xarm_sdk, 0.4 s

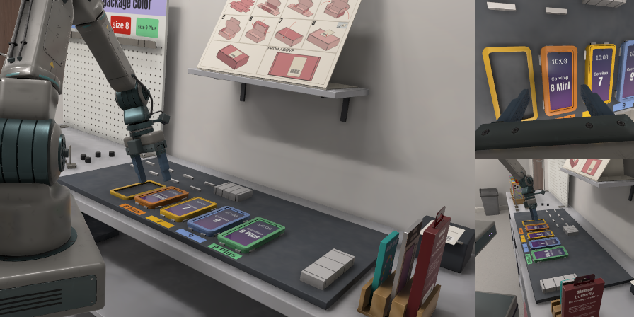R 390 301 837, 24 -22 -95, 42 -85 31, 84. Base. Camera 16 -801 1223, 48 84 -26, 88 -47 9
arm.set_servo_cartesian([389.6, 301.4, 837.1, 162.1, -6.4, 28.5])
arm.set_gripper_position(649)
base.move(0.0, 0.0, 0.0)

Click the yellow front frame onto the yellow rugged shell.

arm.set_servo_cartesian([368.0, 359.6, 822.5, 180.0, -0.3, 24.5])
base.move(-0.1, 0.0, 0.0)
